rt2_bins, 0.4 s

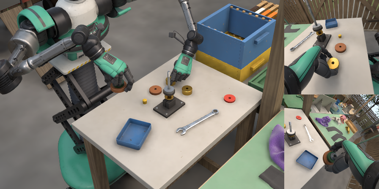R 517 -188 1117, -1 0 -100, 90 43 0, 50, tips 15 13 125, 24 78 125, 6 78 126, -10 43 56, -22 42 51. L 391 215 839, -35 -25 -90, -58 82 0, 26, tips 15 -18 125, 16 -73 125, 6 -45 63, -10 -43 56, -22 -42 51. Base. Camera 1348 -825 1941, -57 51 -64, 70 71 -6

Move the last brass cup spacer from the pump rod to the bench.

0 128 128 128 128 128 128 162 128 128 128 128 128 128 128 128 128 128 128 128 128 128 128 128 128 128 128 128 128 172 128 145 131 126 111 131 128 128 128 128 128 128 128 128 128 128 128 128
